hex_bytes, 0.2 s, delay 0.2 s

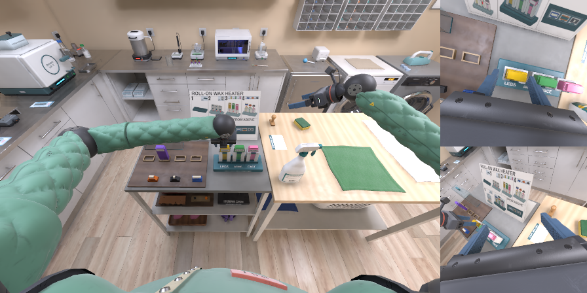R 342 410 633, -58 60 55, 72 6 69, 110. L 13 605 556, 0 92 39, 100 0 -1, 60. Base. Camera 1672, 0 74 67, 100 0 0

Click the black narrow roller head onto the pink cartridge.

80A7EF8008008008000006E360781C8008008005EA800800800
